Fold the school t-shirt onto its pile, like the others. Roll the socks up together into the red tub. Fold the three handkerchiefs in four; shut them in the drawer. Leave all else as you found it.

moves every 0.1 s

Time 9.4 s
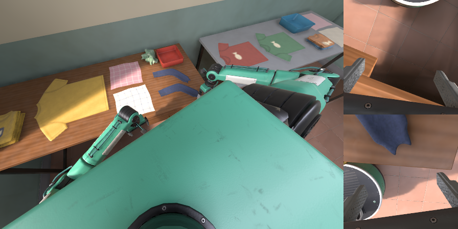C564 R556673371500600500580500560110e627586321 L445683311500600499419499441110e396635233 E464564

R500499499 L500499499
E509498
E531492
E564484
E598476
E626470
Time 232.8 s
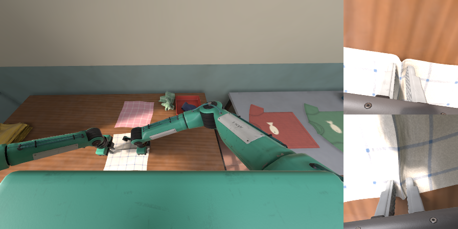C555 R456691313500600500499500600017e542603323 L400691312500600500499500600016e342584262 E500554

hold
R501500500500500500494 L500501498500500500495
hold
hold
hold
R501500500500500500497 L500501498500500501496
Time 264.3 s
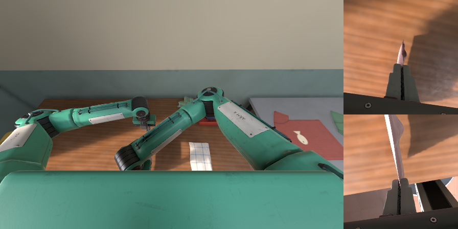C555 R462656276500600501600500500002e538589328 L462657332500600499600500500002e374597304 E500554

R509505498499500502500 L510504501501500501500
R514507498 L514506501501500502500
R518509498500499503500 L518509501501499504500
R521511498499499504500 L521511501501499505500
R523512499499500506500 L524511501501499505500
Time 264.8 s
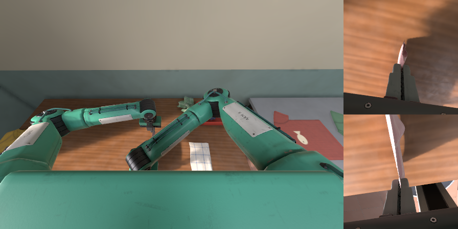C555 R469660276496600501600504500002e546591329 L469661332496600499600504499002e383600309 E500554

R524512499499500507500 L524511501501500506500
R525513498500500508500e537505501 L524511500501500508500
R524513498500499508500e538505499 L524511500501499509500
R522514498500499508500e539507497 L523513501501499508500
R521515499499500508500 L521514501501500508500
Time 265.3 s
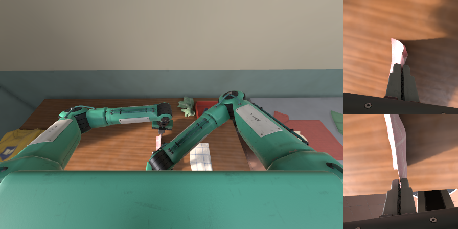C555 R481667276482598501598518500002e564595328 L481667332483598499598517499002e400605316 E500554

R519517498499500509500 L520516500501500509500
R519518498499500509500 L520517500501499509500
R520518498500499509500 L520517500501499509500
R520518499500499509500e541506487 L520516501501500508500
R520517499500499508500 L521516500501500508500
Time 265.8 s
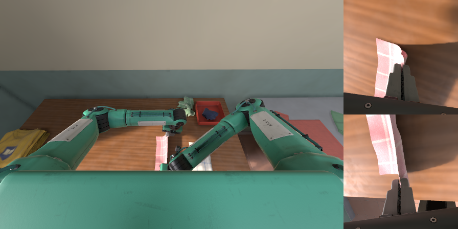C555 R490676276467595501595533500002e584600322 L490676332468595499595532499002e418609319 E500554

R521516499500500508500 L521515500501499508500
R521515498500500508500 L521515500501499508500
R522515498500499508500 L521514500501500507500
R521514499500499508500e537498482 L520513500501500507500
R521514499500499507500 L520512500501500507500
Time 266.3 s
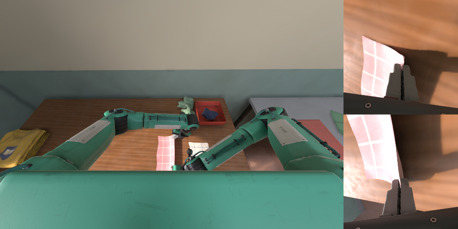C555 R501684276454589501589546500002e604603313 L501684332455589499589545500002e437613319 E500554

R518512499500499506500 L518510500501500506500
R515510498500500504500 L514508500501500505500
R510506498500500503500 L509505500
R506504499 L505503500501501501500
R503502499500499501500
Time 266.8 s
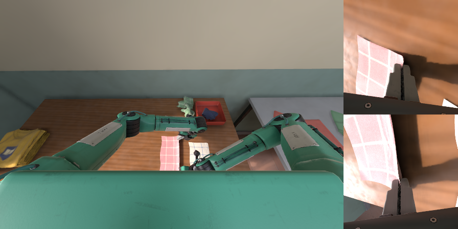C555 R507688276448585501585552499002e614603306 L507688332448585500585552500002e448614317 E500554

L500499500500500500500
L499499500
hold
R499500499500499500510 L498499500501500500510
R498499499500499500506 L497498500501500500506
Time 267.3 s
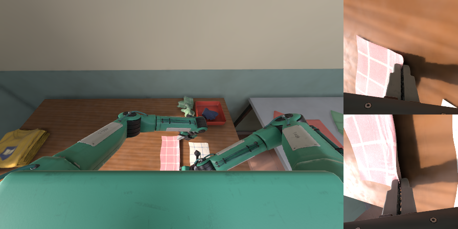C555 R507688275447585500585553500011e615603305 L508688332448585500585552500010e449614317 E500554

R496498500500500500514 L495497499500500500515
R494496500 L494495499
R495496499500500499522 L495494499500500500517
R502496499 L501495499
R509496499 L508496499
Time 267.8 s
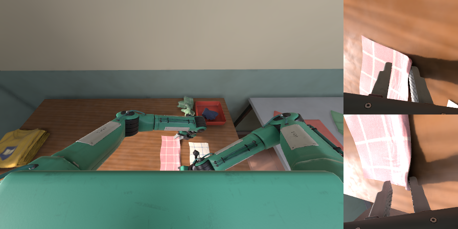C555 R506686275448585500585552500028e614603306 L507687332448585500585552500028e448613317 E500554

R512496500500500498500 L512496499500500497500
R511495499500500495500 L512495499500500494500
R508493499500500491500e498495505 L508492499500500491500
R505490499500500489500 L505489499500500489500
R504487499500500488500 L504486499500500488500
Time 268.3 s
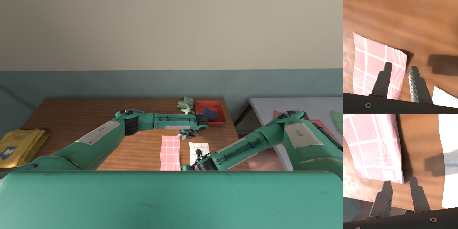C555 R512683275457590500590543499028e615600307 L512683332458591500591542500028e445613318 E500554

R504484499500500488500 L504484499500500489500
R504483499500500489500 L503483499500500490500e483494505
R503484499500499491500 L503484499500500491500
R501488499500499494500 L501487499500500493500
R500492499500500496500 L500491499500500496500
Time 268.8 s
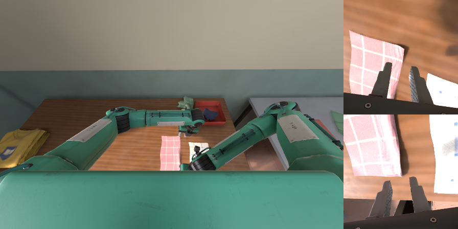C555 R514676275473596500596527500028e607595315 L514676332474596500596526500028e437611320 E500554

hold
R500498499
L500499499
hold
hold
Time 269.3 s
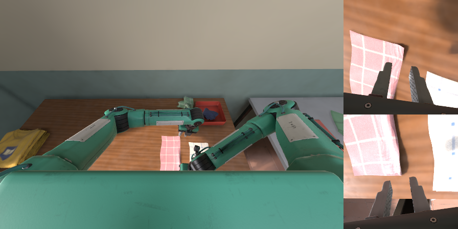C555 R514675276475597500597525500028e606595315 L514675332475597500597525500028e436611320 E500554

hold
R498500499 L498500499
R497500499 L497500499
hold
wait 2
R501498500500500499500 L499498500501498499500
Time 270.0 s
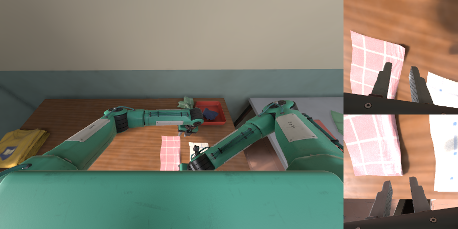C555 R513675276475597500597525500028e606595316 L513675332475597500597525500028e436611320 E500554

R503497501501500499503 L497496501502496499500
R506494503501500499500 L494493503502493498500
R510492505e509485501 L492491506503490497503
R513490508501500498500 L491489507504486497500
R514489510 L491488508505484497500
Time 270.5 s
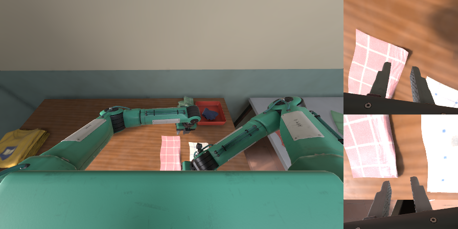C555 R518672278477597501597523500031e609590316 L511672335478598501597521515031e431611320 E500554

R515488511501500498500 L490487509505483496500
R515488512501500497504 L490487509505484496504
R514489514 L490488509505484496500
R512490515501500498500e515482495 L490489509505484496500
R511491515501501498500e513486494 L490490510505483496500
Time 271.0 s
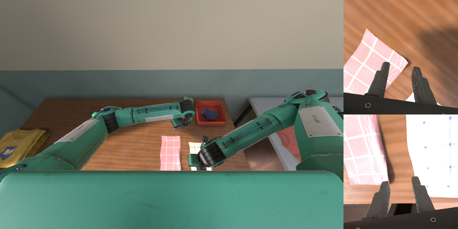C555 R525666285480598502598520500035e617580314 L506666340485599504589512545035e424611319 E500554

R510492515501501497504 L490491510504483497503
R508493516501500497500 L490493510504484497500
R507494518502500498500 L490493510505484496500
R504496518502500498500 L491495510505484496500
R502498518501500498500 L491496511504483496500
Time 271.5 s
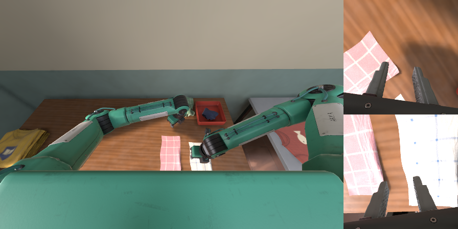C555 R530663294484599505599516500039e621573313 L501662346489599508572502570038e418612317 E500554

R501499519501500498500e496488505 L492497510503483496500
R500499521501500498500 L491498510502483496500
R499499522501500498500 L491499510501483496500
R499499522502500498500 L491498511500483496500
R500499523502500498500 L492498511500484496500
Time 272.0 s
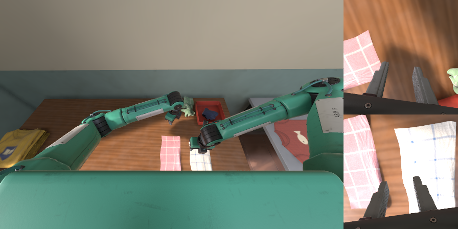C555 R530663306487599507599513501039e619568315 L497661352494599509547495588038e414615315 E500554

R500499525e494489505 L493499511501484496500
R500499527501501498500 L492499511501483496500
R500499528502501498500 L492498511501483495500
R500499529502500498500 L492498511501483495500
R500499529501500498500 L492499511500483496500
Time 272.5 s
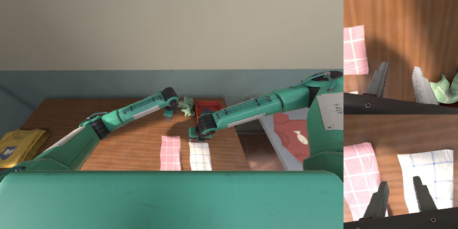C555 R531663320491599509600509500039e617564317 L494661358499600509517492598038e412617312 E500554

R500499530501500498500e490491507 L493499512500483496500
R500499531502500498500 L493498513501483496500
R499499533502500498500 L493498512501483496500
R500499533501500498500 L492499512501483496500
R500499535501500498500 L493499512501483496500
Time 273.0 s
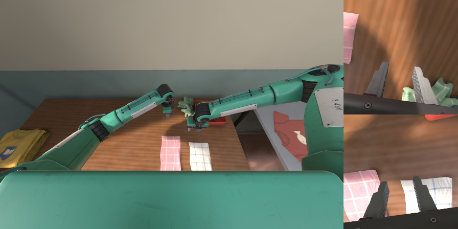C555 R531664337494599511600506500039e613561320 L490661365503599510486491599038e411619310 E500554

R500499535502500498500e489496507 L493499512501483495500
R500499536e486496508 L494498513501483495500
R500498538502500498500 L493499514500483496500
R500498539 L493499513500484496500
R500500538501501498500 L494499513501484496500
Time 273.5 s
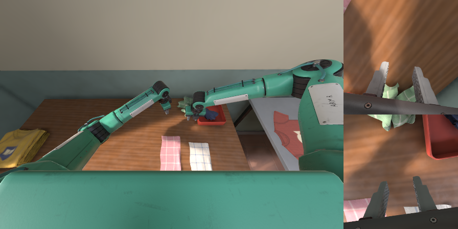C555 R531663357497599513600503500039e607559324 L487661372508599512456493590038e411621308 E500554

R500499536502501498500 L494498512501485496500
R499498531e486500507 L496498511501487497500
R500499522 L496499507501490498500e501499502
R500499513 L498499504501494498500
R500499505 L498498502500497499500
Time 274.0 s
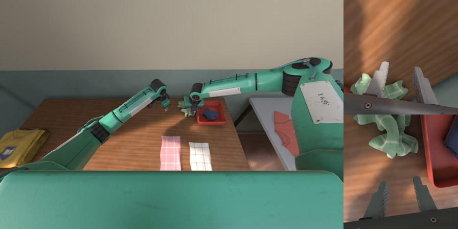C555 R531663372499599514600501499039e602559326 L485661377510598515438494578038e411621308 E500554

R500499501
hold
hold
R500499498500500499500
hold
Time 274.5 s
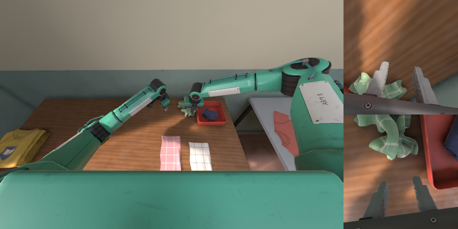C555 R532663372500599515600500500039e601559326 L485661377510598515438495578038e411621308 E500554

R499499499
L501499498
hold
hold
hold
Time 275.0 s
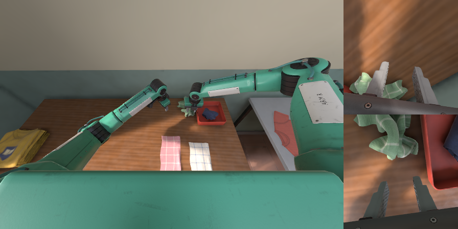C555 R531663372500599515600500500039e601559327 L485661377510598515438495578038e411621308 E500554

B504500500
B513500500
B525500501
B534500501
B535500501
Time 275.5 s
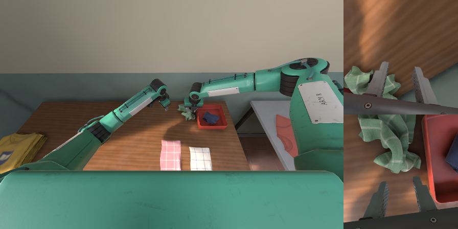C555 R531663373500599515600500500039e601560325 L485661378510598515438495578038e411621307 E500554

B528500500
B515501500
hold
hold
hold
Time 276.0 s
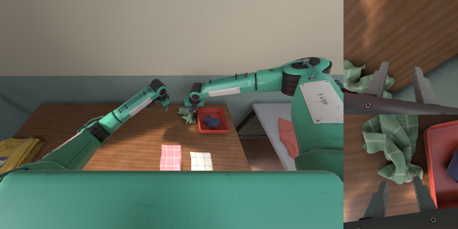C555 R531663372500599515600500500039e602559327 L485660377510598515438495578038e411622308 E500554

hold
hold
hold
hold
hold
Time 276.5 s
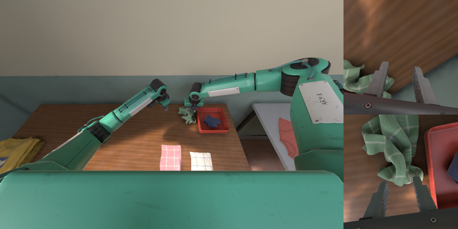C555 R531663372500599515600500500039e601559326 L485661377510598515438495578038e411621308 E500554

hold
hold
R502498497500499500500 L502500501500501500500
R506496492500497501500 L505501502500503501500
R513493485500495501500 L510503504499506502500
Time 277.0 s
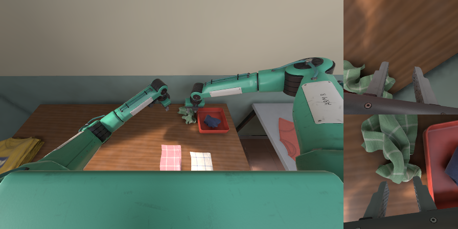C555 R533662370499599514600501502039e603559326 L487661378510599514440494580038e412621308 E500554

R519491480499493501500 L515504506498508502500
R522490476499491502500 L518506507498511502500
R523490473499490502500 L519508508498512503497
R522490472499489502500e527491482 L519509509498512503500
R520490472499489502500 L518510509498513503500
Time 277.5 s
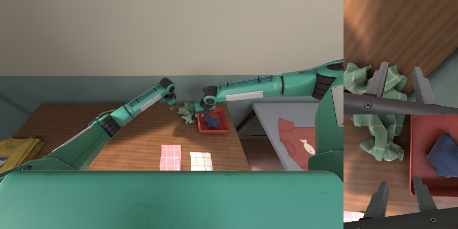C555 R544658358493599512598504519039e617555317 L496666383507599508457496590038e422617314 E500554

R518491473499488502500 L517510508498513503500
R515493474499488503500 L516510507498512503500
R513493475501486503500e526502477 L516510507498510503500
R512494475502484504500e527508474 L515511506498509502495
R511495476503483504500e525508474 L514511506499509502500
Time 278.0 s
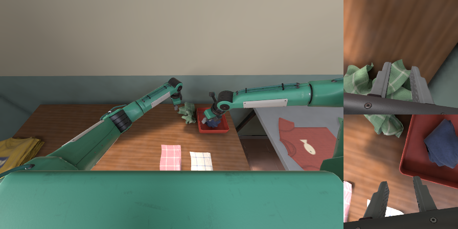C555 R552654345484598511590509544039e632554304 L504672387503600503476498597030e436613319 E500554

R509495477503483504500 L512511506499508502500
R506496479503484504500 L510511505499507502500
R505497482502487504500 L508509504499507502500
R502498487501491503500 L506507502499505501500
R501498492501494501500 L504504501499503500497
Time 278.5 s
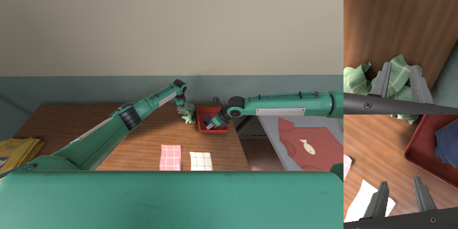C555 R555653336476596510576513563039e640555294 L509678390500600500488500599029e447609320 E500554

L500501500500501500497
R499499498500499500500
hold
hold
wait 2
L501500499500501500500
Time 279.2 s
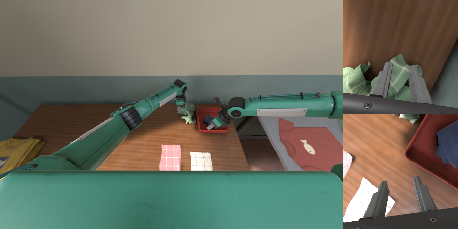C555 R555653336475596510575513565039e641555293 L509678390500600500488500599027e448608320 E500554

L502502499500501500505
L504505499500502500500
L505509500500503500504
L506512500500504500500
L504514499500504500500
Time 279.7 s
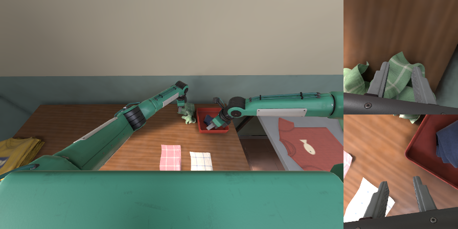C555 R555653336475596510575513565039e641555293 L512682390500600500493500600036e454607320 E500554

L501515499501503500500
L500516498
L499515498
L499512498
L498508499
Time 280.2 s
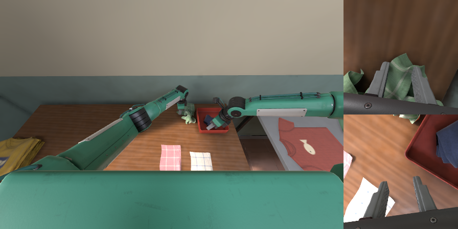C555 R555653336475596510575513565039e641555293 L513690390500600500495500600036e460607318 E500554

L499505498
hold
hold
hold
hold
R499499499 L498502498499500500494
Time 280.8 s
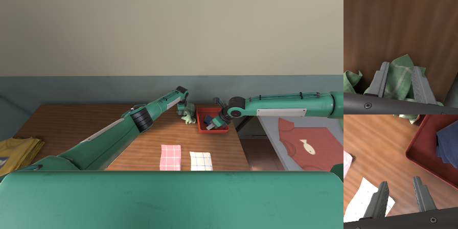C555 R555653336475596510575513565039e641555293 L513691391500600501495499600036e461607318 E500554

L498501498
hold
hold
hold
L498501497500500499494
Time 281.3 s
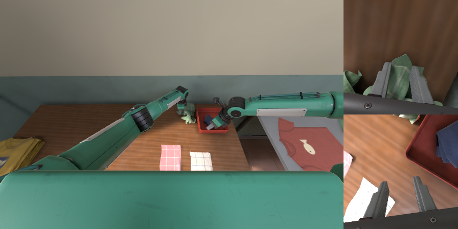C555 R555653336475596510575513565039e641555293 L513691391499600500495500600024e462607318 E500554

hold
hold
hold
L498501497499500500493
hold
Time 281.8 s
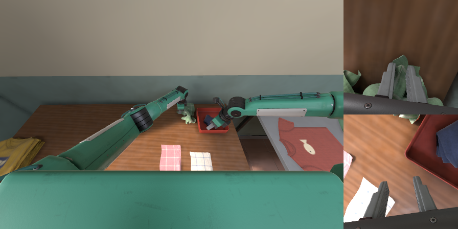C555 R555653336475596510575513565039e641555293 L513691391500600500496500600018e461607318 E500554

hold
hold
L498501497500500500494
hold
hold
hold
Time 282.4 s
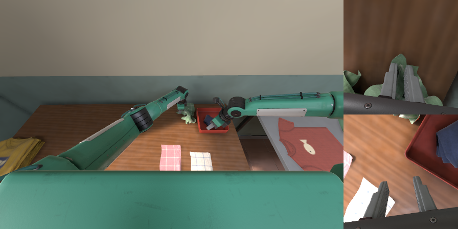C555 R555653336475596510575513565039e641555293 L513691391500600501496499600012e461607318 E500554

L498501497499499500496
hold
hold
hold
L498501497500500499495
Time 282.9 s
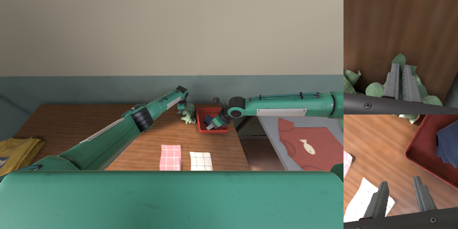C555 R555653336475596510575513565039e641555293 L513691391499600500495500600006e462607318 E500554

hold
hold
hold
hold
hold
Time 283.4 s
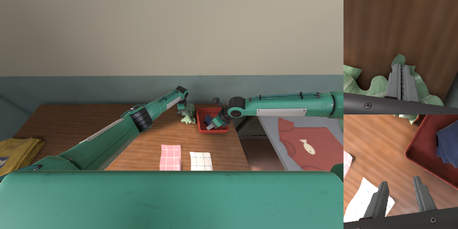C555 R555653336475596510575513565039e641555293 L513691391500600501495499600002e461607318 E500554

hold
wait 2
R499499499501499500500 L497497497
L496492496
R498499499503498501500 L495482496
R497498500504497502500 L493473495
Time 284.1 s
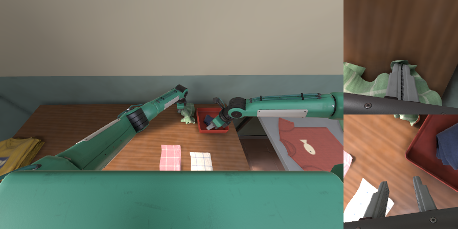C555 R555653336474596511574512566039e641556292 L512688390500600500495500600002e456609318 E500554

R496498500505495502500 L491466493
R495499500506495502500 L490463492
R494499500507495504500 L489462491500500498500e470498506
R493498500506495505500 L489463490501500496500
R491498500506495506500 L488465489501500495500
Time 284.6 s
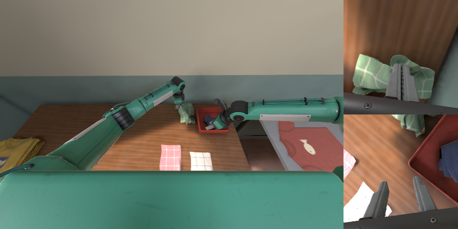C555 R552653336466592519566509574039e643557290 L507668386504600502495498600002e439610320 E500554

R488498500506495507500 L487465487501500494500
R486498499506495507500 L486466485502500494500
R485498500506495507500 L486466485502500494500
R484498500506495507500 L486466484502501494500
R484498500506495507500e498504503 L486466483502500493500
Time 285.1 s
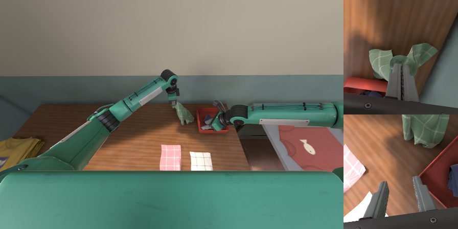C555 R545652337453585525558508581039e645560288 L500650379514599506495495600002e422612318 E500554

R483498499506495507500e497505504 L485467481502500493500
R482498499506495507500e497507504 L484467481502500493500
R481498499506495507500e497509504 L484467482502500494500
R482498500506495507500 L485467482502500494500
R482498500506495508500 L486468482502500494500
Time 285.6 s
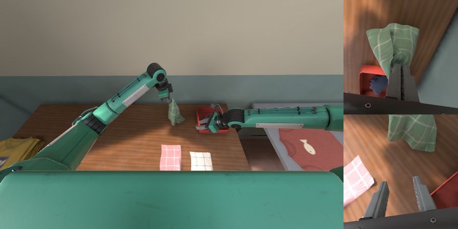C555 R536651337440575528549506587039e644564289 L493633370526596510494491599002e408613314 E500554

R482497499506495508500 L486467483502500494500
R482497499506495508500 L486466483502501494500
R482497499505495508500 L486466483502501494500
R481498499505495509500 L485467483502500494500
R481497500505495509500 L485467483502500494500
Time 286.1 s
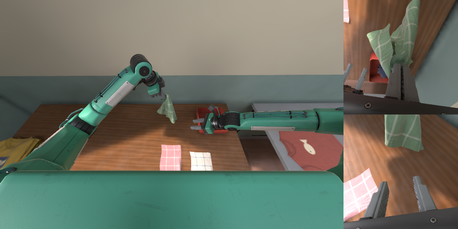C555 R528651338428564529541505591039e642569291 L487618362535593513493488599002e399612311 E500554

R481497500505495509500 L486467483502500494500
R480496500506495509500 L486467482502500494500
R480497500505495509500 L486467482501500494500e481489497
R480497499505495508500 L486467482502500495500e475480499
R481497500505495507500 L487470484502500495500e477482498
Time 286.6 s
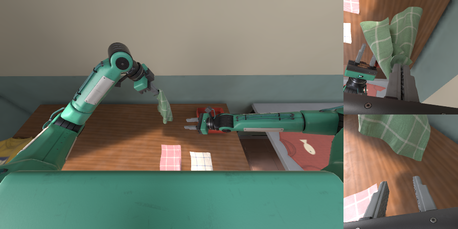C555 R517649338416548526531502595039e639575294 L479599353545588517491485598002e388606309 E500554

R484498499504496507500 L488475486501500495500
R488498500503497505500 L492481489501501496500
R493499500502498503500 L495488493
L498494496
R499499499
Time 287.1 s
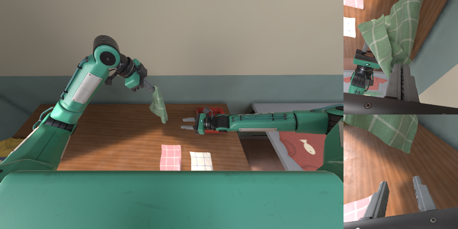C555 R513649338412541525527500596039e636578296 L476592349549585518491484598002e383603308 E500554

hold
hold
hold
hold
R500499499
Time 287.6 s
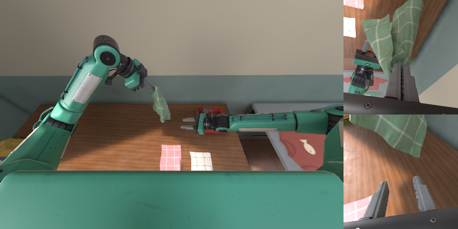C555 R513649338412541525527500596039e636579296 L476592349549585518491484598002e384603308 E500554

hold
hold
R500499498
hold
hold
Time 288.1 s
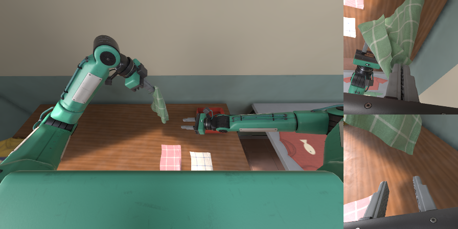C555 R513649338412541525527500596039e636578296 L476592349549585518491484598002e384603308 E500554

hold
hold
hold
hold
hold
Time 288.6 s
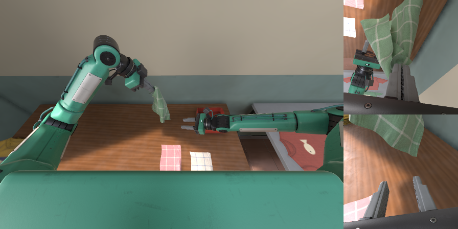C555 R513649338412541525527500596039e636578296 L476592349549585518491484598002e384603308 E500554

hold
hold
hold
hold
hold
